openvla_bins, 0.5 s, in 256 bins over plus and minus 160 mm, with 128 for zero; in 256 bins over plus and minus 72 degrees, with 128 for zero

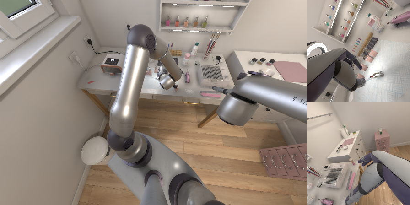R 350 -52 485, 3 -38 92, 97 22 6, 106, tips 16 -12 136, 28 115 137, 6 116 138, -18 116 134. L 50 -210 819, -33 6 94, -25 96 -15, 10, tips 16 -28 136, 24 -74 138, 6 -36 98, -11 -31 88. Camera 678, 0 -52 -86

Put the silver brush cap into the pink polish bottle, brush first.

128 128 128 128 128 128 255 128 128 128 128 128 128 128 128 128 128 128 128 138 133 142 123 111 153 29 128 128 128 128 128 128 128 128 128 128 128 128
